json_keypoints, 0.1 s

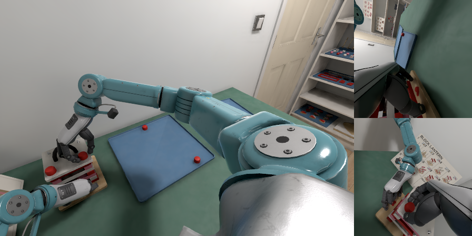R 558 -228 146, 0 -1 -100, 29 96 -1, 26, tips 14 25 124, 24 66 125, 6 66 125. L 540 -167 23, 46 -22 -86, 40 92 -2, 46, tips 10 -5 124, 13 -88 125, 6 -43 73. Base. Head -59 37. Camera 118 -74 560, 41 -68 -60, -86 -52 0
{"right": {"points": [558.1, -226.5, 265.8, 551.1, -249.4, 146.0, 564.5, -205.7, 145.6], "thumb": [14.3, 25.4, 124.0], "index": [24.3, 65.8, 124.9], "middle": [5.6, 66.3, 124.5]}, "left": {"points": [484.2, -141.1, 126.5, 552.7, -137.3, 22.8, 526.5, -197.3, 24.0], "thumb": [10.4, -5.3, 123.5], "index": [13.0, -88.4, 125.4], "middle": [6.4, -43.3, 72.9]}, "base": [0.0, 0.0, 0.000], "head": [-1.028, 0.649]}

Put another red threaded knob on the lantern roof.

{"right": {"points": [560.5, -227.0, 264.8, 564.3, -247.3, 144.8, 555.8, -207.3, 144.8], "thumb": [15.3, 28.3, 124.0], "index": [23.3, 63.8, 124.9], "middle": [6.6, 66.3, 124.5]}, "left": {"points": [484.6, -139.8, 117.4, 552.1, -134.5, 13.1, 526.0, -194.5, 13.6], "thumb": [15.5, -5.2, 124.0], "index": [15.4, -87.5, 125.6], "middle": [6.4, -43.4, 72.4]}, "base": [-0.1, -0.2, 0.000], "head": [-1.025, 0.649]}
